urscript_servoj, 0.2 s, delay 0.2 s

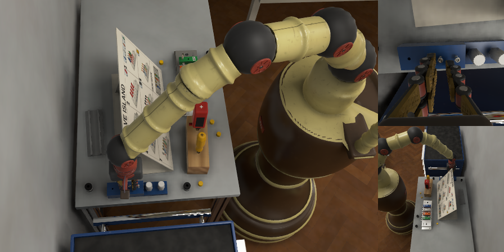R joints -17 41 27 71 0 41 108, 679 201 70, 0 0 -100, -100 1 0, 15. Torso joints 313. Base. Camera 616 617 1280, -11 -45 -89, -99 10 7
servoj([-0.3003, 0.7153, 0.4796, 1.2306, -0.0014, 0.7093, 1.8868])
rq_move(225)
set_torso([0.313])
set_base([0.000, 0.000, 0.0000])

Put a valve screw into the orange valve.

servoj([-0.3006, 0.7275, 0.4846, 1.2260, -0.0017, 0.6946, 1.8874])
